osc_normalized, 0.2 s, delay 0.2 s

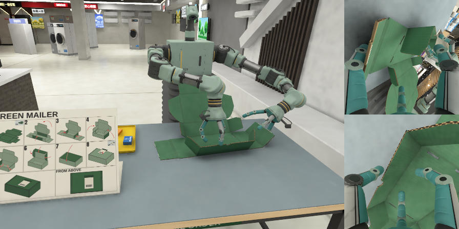R 633 -26 73, 26 1 -96, -96 -6 -26, 75, tips 0 -52 147, 36 21 146, -37 22 146. L 554 217 79, 0 -81 -58, 86 -29 41, 142, tips 0 82 147, 71 -41 147, -71 -41 147. Base. Camera 1437 -387 553, -90 18 -39, 19 98 2

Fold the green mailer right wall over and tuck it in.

[0.001, 0.001, -0.053, -0.008, -0.017, 0.001, -0.24, 0.000, 0.000, 0.000, 0.000, 0.000, 0.000, 0.000, 0.000, 0.000, 0.000, 0.000, 0.000, 0.000, 0.000, 0.000, -1.00, 0.000, 0.000, 0.000, 0.000, 0.000, 0.000, 0.000, 0.000, 0.000, 0.000, 0.000, 0.000]
